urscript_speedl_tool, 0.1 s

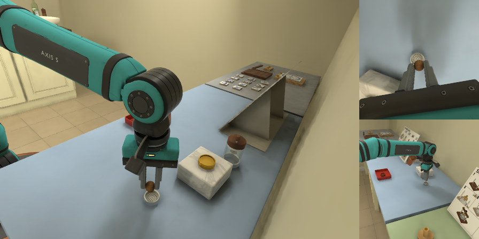R -32 362 310, 0 100 0, -100 0 -3, 21. Camera 423, 5 51 86, 99 -10 0

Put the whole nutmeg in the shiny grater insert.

speedl(in_tool([-0.008, -0.021, 0.084, 0.00, 0.00, 0.00]), a=5)
rq_move(217)
